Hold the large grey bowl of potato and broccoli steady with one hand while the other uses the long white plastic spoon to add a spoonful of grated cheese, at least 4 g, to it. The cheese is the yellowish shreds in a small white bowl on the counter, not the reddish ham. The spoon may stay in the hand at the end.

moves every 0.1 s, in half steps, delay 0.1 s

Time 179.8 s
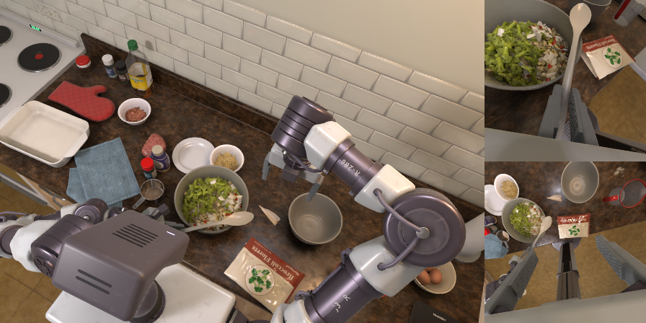C559 R541687345500600500589500454104e572614293 L474777349571568515524497403014e360728325

L499512498
L500504496500500500513
L501500497500500500500
hold
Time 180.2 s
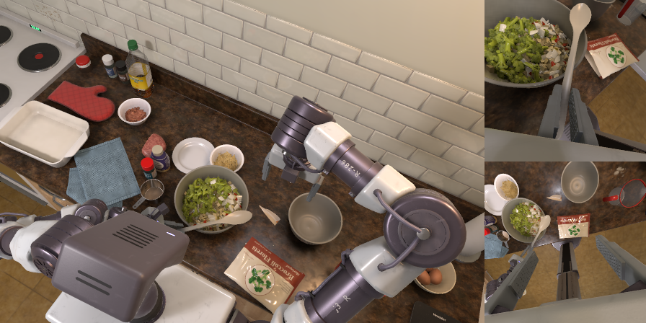C559 R541687345500600500589500454104e572614293 L474779349572568516524497403016e360729324

hold
L500498496501500497500
L502500495503500486500
L501502497509500473500
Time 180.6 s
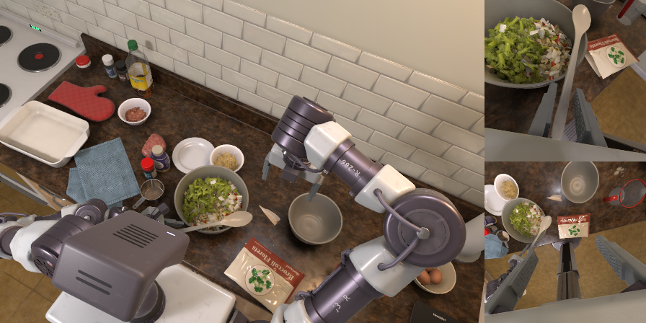C559 R541687345500600500589500454104e572614293 L474779349573567516524497403027e360729321

L499504498512500465500
L497502499511498463500
L497502499511498463500
L498502501512498465500
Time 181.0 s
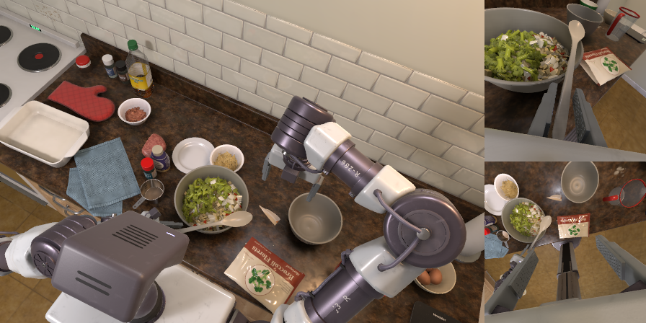C559 R541687345500600500589500454104e572614293 L474780349586547520524498403027e358730306

L498502501512500465500
L497500499510500466500
L498500494506500478500
L500498494503500490500
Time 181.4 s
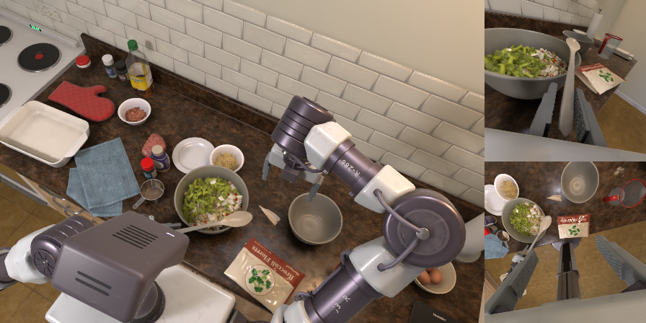C559 R541687345500600500589500454104e572614293 L473781350594526523524500403027e360733301

hold
hold
hold
L500498500500500500473
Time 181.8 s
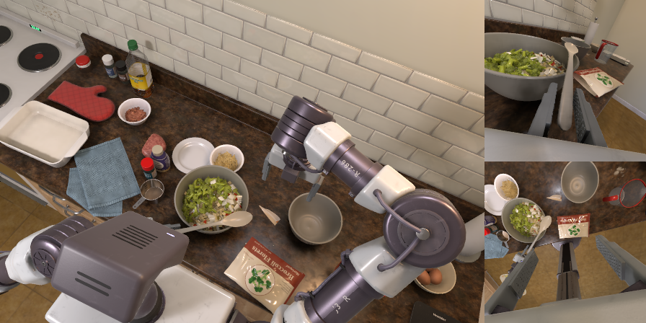C559 R541687345500600500589500454104e572614293 L473781349595521523524500403027e360733300

hold
hold
L500500496
hold
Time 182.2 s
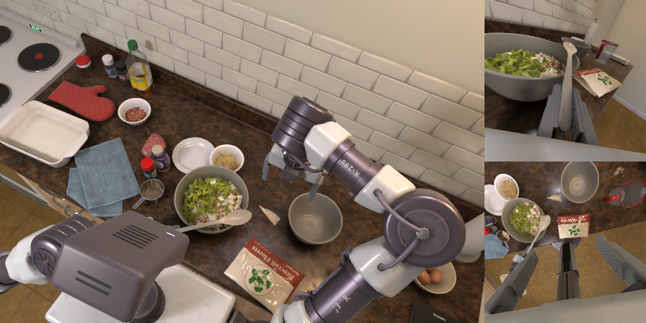C559 R541687345500600500589500454104e572614293 L473781350595521523524500403015e360733300

hold
hold
hold
L501492497
L501482497
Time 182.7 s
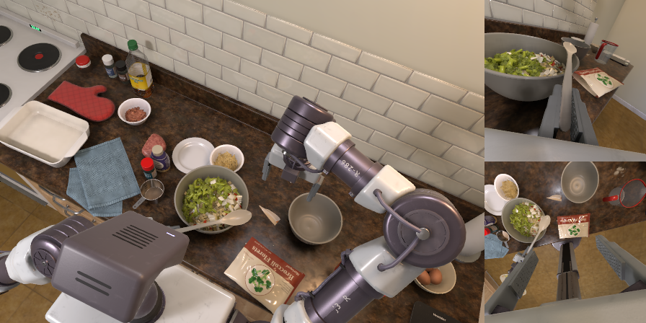C559 R541687345500600500589500454104e572614293 L473781349595521523524500403014e360733300

L501470497
L501466497
L501472497
L501484497
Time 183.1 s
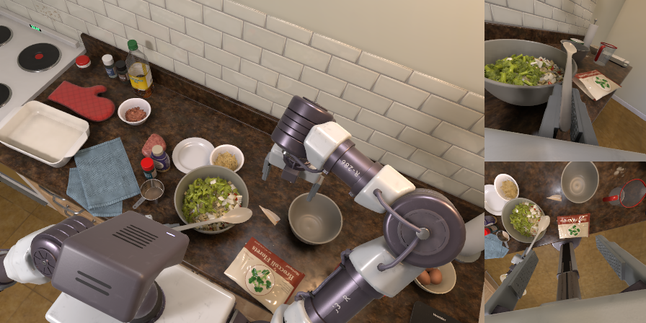C559 R541687345500600500589500454104e572614293 L473775349595521523524500403014e358731300

hold
hold
hold
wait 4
R502514506501496502493e501502502 L502494516504500505500
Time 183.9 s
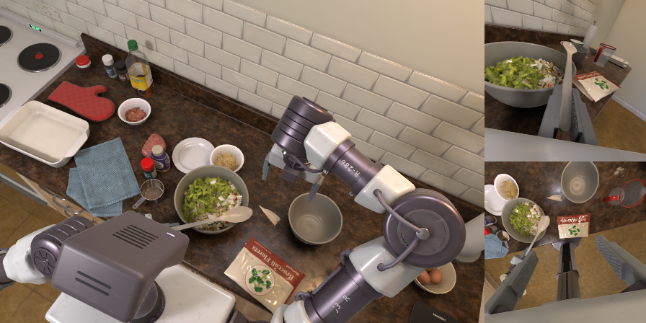C559 R541687345500600500589500454104e572614293 L473774349595521523524500403014e358731300

R505530517502492506481e501506504 L504488537508502510500
R506552532505488507500e504512511 L503478563514504514500
R507568545506484509467e511524522 L503472583516504519500
R505584550507482508500e518544536 L499468597517502521500
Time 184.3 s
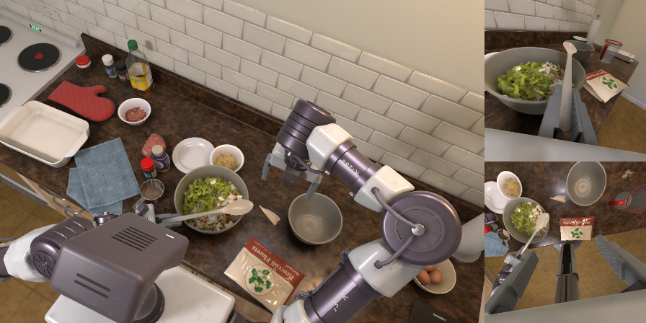C559 R542697351496600502592505461104e573617296 L473771361593529523521510403014e357729311

R500594549510482509460e525560542 L495464601518502523500
R494604545510484509462e525566546 L488460601520502522500
R490604540511486506462 L483456599517500521500
R486606536512488504500 L473454596514498520500
